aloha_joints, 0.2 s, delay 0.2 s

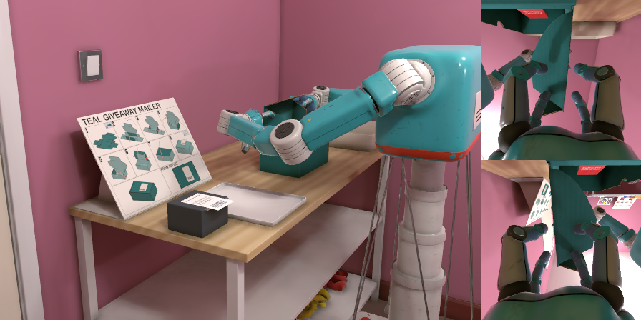R joints 42 45 -36 79 136 -60 -126, 525 -140 176, 6 99 -16, -70 15 70, 55, tips 0 -35 123, 34 0 123, 0 33 123, -35 0 123. L joints 48 35 -36 70 130 -66 -125, 533 90 171, -4 -98 -18, 71 10 -70, 54, tips 0 35 123, 35 0 123, 0 -33 123, -35 0 123. Torso joints 442. Base. Camera -304 1642 535, 50 -82 -27, -86 -52 0
[0.832, 0.618, -0.623, 1.223, 2.266, -1.156, -2.188, 0.43, 0.000, 0.035, 0.123, 0.035, 0.000, 0.123, 0.000, -0.033, 0.123, -0.035, 0.000, 0.123, 0.741, 0.782, -0.631, 1.373, 2.371, -1.049, -2.203, 0.43, 0.000, -0.035, 0.123, 0.034, 0.000, 0.123, 0.000, 0.033, 0.123, -0.035, 0.000, 0.123, 0.442, 0.000, 0.000, 0.000]

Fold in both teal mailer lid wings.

[0.832, 0.616, -0.625, 1.228, 2.261, -1.148, -2.184, 0.42, 0.000, 0.031, 0.123, 0.031, 0.000, 0.123, 0.000, -0.032, 0.124, -0.031, 0.000, 0.123, 0.744, 0.777, -0.636, 1.377, 2.364, -1.040, -2.197, 0.41, 0.000, -0.031, 0.123, 0.030, 0.000, 0.123, 0.000, 0.030, 0.124, -0.030, 0.000, 0.123, 0.442, 0.000, 0.000, 0.000]
